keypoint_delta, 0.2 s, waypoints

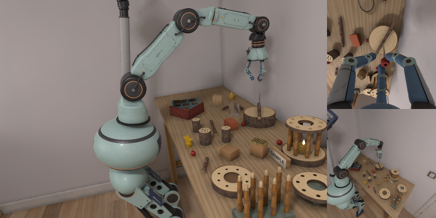R 434 336 1179, 0 100 0, 94 0 -33, 26, tips 0 -23 147, 18 10 147, -18 10 147. Base. Camera 584, -4 35 93, 99 12 0

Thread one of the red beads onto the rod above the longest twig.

R500513500514500495487500505t500500500i494499498m506499498 B500500500
